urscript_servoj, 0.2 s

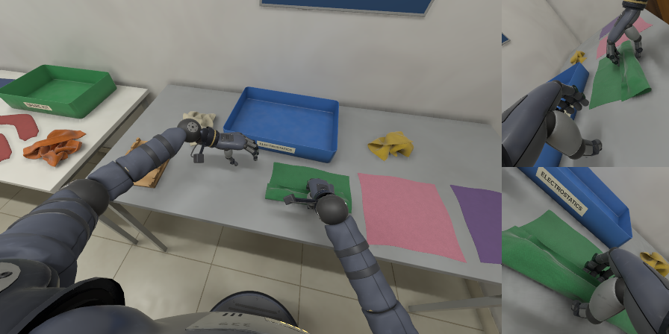R joints 5 14 -27 110 -9 -69 34, 506 -129 19, 14 0 -99, 99 -2 14, 45, tips 15 19 124, 21 79 126, 4 79 125, -13 76 122, -28 76 109. L joints 44 37 -52 76 103 -51 -63, 585 117 83, 10 -33 -94, -28 90 -34, 60, tips 15 -9 124, 21 -84 125, 4 -84 125, -13 -85 122, -28 -87 109. Torso joints 794. Base. Head 10 52. Camera 124 13 648, 61 11 -79, 17 -98 0
servoj([0.0845, 0.2435, -0.4780, 1.9150, -0.1557, -1.1982, 0.5917]) # right
rq_move(135) # right
set_thumb([0.015, 0.019, 0.124]) # right
set_index([0.021, 0.079, 0.126]) # right
set_middle([0.004, 0.079, 0.125]) # right
set_ring([-0.013, 0.076, 0.122]) # right
set_little([-0.028, 0.076, 0.109]) # right
servoj([0.7695, 0.6400, -0.9032, 1.3309, 1.7995, -0.8974, -1.1064]) # left
rq_move(96) # left
set_thumb([0.015, -0.009, 0.124]) # left
set_index([0.021, -0.084, 0.125]) # left
set_middle([0.004, -0.084, 0.125]) # left
set_ring([-0.013, -0.085, 0.122]) # left
set_little([-0.028, -0.087, 0.109]) # left
set_torso([0.794])
set_base([0.000, 0.000, 0.0000])
set_head([0.1753, 0.9092])

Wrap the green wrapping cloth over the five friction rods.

servoj([0.0656, 0.2457, -0.4837, 1.9246, -0.1876, -1.1707, 0.6055]) # right
rq_move(179) # right
set_thumb([0.015, 0.025, 0.123]) # right
set_index([0.021, 0.075, 0.125]) # right
set_middle([0.004, 0.077, 0.124]) # right
set_ring([-0.013, 0.075, 0.122]) # right
set_little([-0.028, 0.075, 0.109]) # right
set_thumb([0.015, -0.010, 0.124]) # left
set_index([0.021, -0.085, 0.125]) # left
set_middle([0.004, -0.085, 0.125]) # left
set_base([0.000, 0.000, -0.0002])
set_head([0.1768, 0.9088])
